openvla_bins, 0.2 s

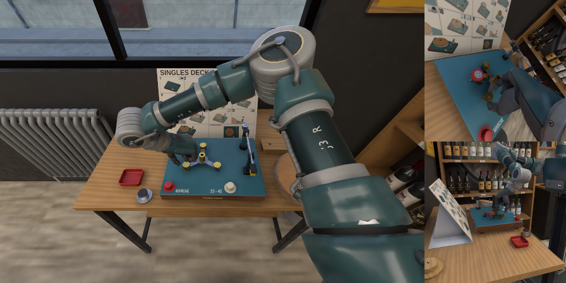R -91 60 560, 1 70 72, 87 -36 34, 19, tips 15 23 124, 16 71 125, 6 43 74, -10 40 66, -21 39 59. Base. Camera 1345, 0 -70 -71

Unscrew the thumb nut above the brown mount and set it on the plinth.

128 128 128 128 128 128 49 128 128 128 128 128 128 128 128 128 128 128 128 128 128 128 128 128 128
